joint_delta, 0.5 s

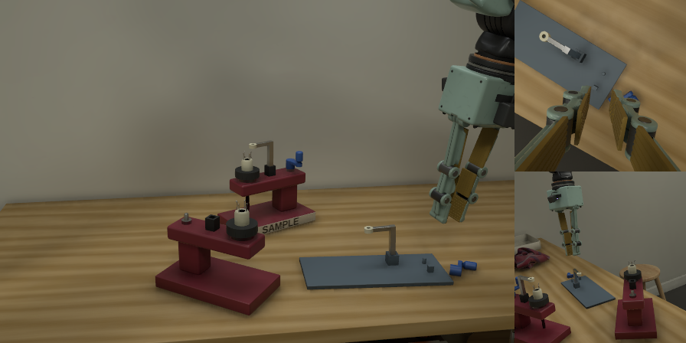R joints -16 65 52 7 70 -95, 977 322 133, -17 7 -98, 94 33 -13, 29. Torso joints 166. Camera 521 -557 510, 12 94 -32, 99 -13 0

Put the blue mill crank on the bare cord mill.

R511613287508604119500
